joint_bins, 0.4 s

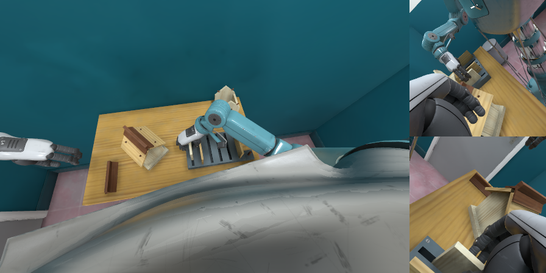R joints 15 18 -40 109 44 -76 -37, 327 -27 91, 0 0 -100, 14 99 0, 21, tips 16 29 125, 21 65 125, 4 65 125. L joints 35 81 -42 110 116 -73 -78, 327 338 239, 0 0 -100, 10 99 0, 38, tips 15 -20 124, 21 -73 125, 4 -73 125. Torso joints 416. Base. Camera 95 -18 651, 42 -13 -90, -29 -96 0

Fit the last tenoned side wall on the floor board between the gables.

128 128 128 127 128 128 127 32 128 133 128 128 124 128 128 124 128 128 128 128 128 128 128 128 101 128 128 128 128 128 128 128 128 128 128 128 128 128
